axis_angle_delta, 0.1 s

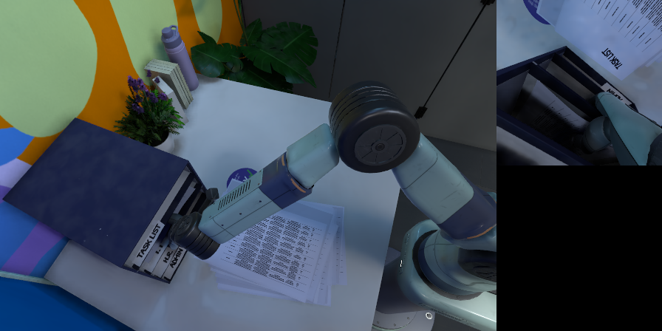R 739 175 873, 99 -5 -14, -14 1 -99, 24, tips 15 27 124, 21 66 126, 4 65 125, -13 66 122, -27 68 109. Camera 326 274 1569, 30 -40 -86, -91 -39 -13

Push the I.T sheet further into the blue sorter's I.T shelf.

position: -0.1 0.1 0.1; rotation: -0.06 0.90 0.44 0.1; gripper: 3.1; thumb: 0.0 -0.6 0.0; index: 0.0 1.1 0.0; middle: 0.0 1.1 0.1; ring: 0.0 1.1 0.0; little: 0.0 1.1 0.0
